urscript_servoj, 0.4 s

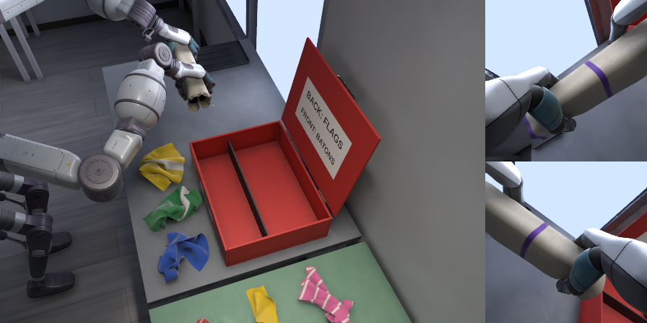R joints 101 32 -68 97 44 -81 55, 846 -42 177, 3 1 -100, 100 8 3, 54, tips 22 21 153, 30 97 154, 6 95 154. L joints 117 45 -90 100 56 -65 58, 848 161 177, 3 0 -100, -100 7 -3, 55, tips 22 -20 153, 30 -97 154, 6 -96 155. Torso joints 404. Base. Camera 635 -1228 1254, 20 59 -78, 95 -32 0
servoj([1.7619, 0.5536, -1.1846, 1.6992, 0.7622, -1.4100, 0.9627]) # right
rq_move(139) # right
set_thumb([0.022, 0.021, 0.153]) # right
set_index([0.030, 0.097, 0.154]) # right
set_middle([0.006, 0.095, 0.154]) # right
servoj([2.0423, 0.7902, -1.5673, 1.7370, 0.9735, -1.1428, 1.0067]) # left
rq_move(136) # left
set_thumb([0.022, -0.020, 0.153]) # left
set_index([0.030, -0.097, 0.154]) # left
set_middle([0.006, -0.096, 0.155]) # left
set_torso([0.404])
set_base([0.000, 0.000, 0.0000])

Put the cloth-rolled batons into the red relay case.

servoj([1.7617, 0.5561, -1.1833, 1.7004, 0.7657, -1.4074, 0.9585]) # right
rq_move(170) # right
set_thumb([0.023, 0.037, 0.151]) # right
set_index([0.030, 0.085, 0.153]) # right
set_middle([0.006, 0.091, 0.153]) # right
servoj([2.0432, 0.7890, -1.5673, 1.7380, 0.9732, -1.1437, 1.0063]) # left
rq_move(167) # left
set_thumb([0.023, -0.037, 0.151]) # left
set_index([0.030, -0.085, 0.153]) # left
set_middle([0.006, -0.090, 0.154]) # left
set_base([0.000, -0.030, 0.0001])
